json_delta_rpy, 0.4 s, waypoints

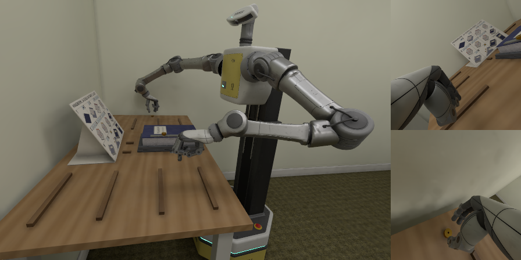R 480 -665 805, 0 0 -100, -91 -42 0, 38, tips 14 24 134, 26 77 135, 7 78 135, -11 44 71. L 469 364 863, 35 -13 -93, -87 33 -38, 0, tips 22 -47 87, 19 -52 134, 6 -47 80, -11 -43 72. Base. Camera 619 976 1180, -29 -90 -31, -95 29 6

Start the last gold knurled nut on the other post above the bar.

{"right": {"position": {"x": -2.6, "y": 3.3, "z": -38.3}, "thumb": {"thumb_x": 0.3, "thumb_y": 0.0, "thumb_z": 0.0}, "index": {"index_x": 0.0, "index_y": 0.4, "index_z": 0.0}, "ring": {"ring_x": 0.0, "ring_y": 0.1, "ring_z": -0.1}}, "left": {"position": {"x": 0.0, "y": 0.2, "z": -0.1}, "thumb": {"thumb_x": -0.4, "thumb_y": -0.1, "thumb_z": -0.5}, "index": {"index_x": -0.1, "index_y": 0.4, "index_z": 0.2}, "middle": {"middle_x": 0.0, "middle_y": 0.6, "middle_z": 0.7}, "ring": {"ring_x": 0.0, "ring_y": 0.0, "ring_z": -0.1}}}
